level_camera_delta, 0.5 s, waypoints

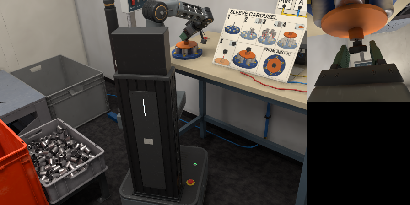R 132 582 1751, -56 68 48, -65 0 -76, 52. Base. Camera 1543, -5 50 87, 100 9 0

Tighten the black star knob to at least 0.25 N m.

R499500499494423487500 B500500500
